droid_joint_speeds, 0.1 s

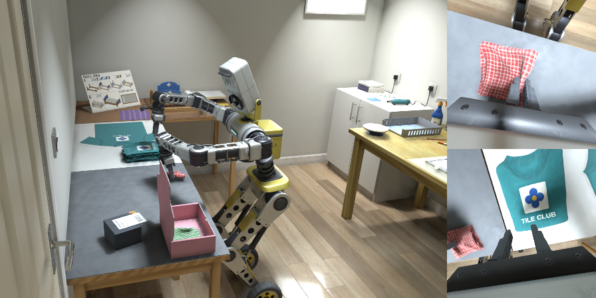R joints 101 66 -86 98 -87 97 33, 458 -351 160, 13 0 -99, 0 -100 0, 40. L joints 86 3 -90 74 -82 91 -108, 419 -50 37, -21 -2 -98, -3 100 -2, 9. Torso joints 296. Base. Camera 765 1812 955, -29 -88 -38, -95 30 4

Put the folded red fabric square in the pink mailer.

[0.00, 0.00, 0.00, 0.00, 0.00, 0.00, 0.00, 0.64, 0.30, 0.03, 0.22, 0.04, 0.22, 0.30, 0.07, 0.92, 0.000, 0.000, 0.000, 0.00]
